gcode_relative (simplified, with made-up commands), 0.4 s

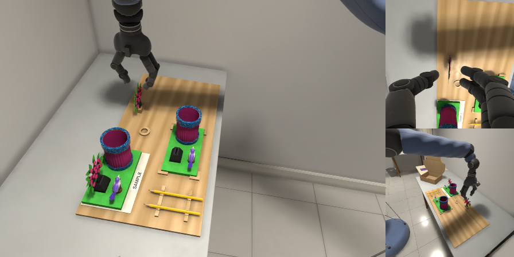R 1047 -170 917, 1 -5 -100, -94 -33 0, 48, tips 0 -36 177, 15 34 178, -15 34 178. Base. Camera 569 408 1469, 28 -63 -72, -88 -47 7

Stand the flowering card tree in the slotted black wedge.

G91 G1 X0.4 Y-0.9 Z-28.3 A-0.7 B-0.7 C0.5 S35.6
M100 (thumb) 0.0 6.8 0.0
M100 (index) 0.0 -6.9 0.1
M100 (middle) 0.0 -6.1 0.0
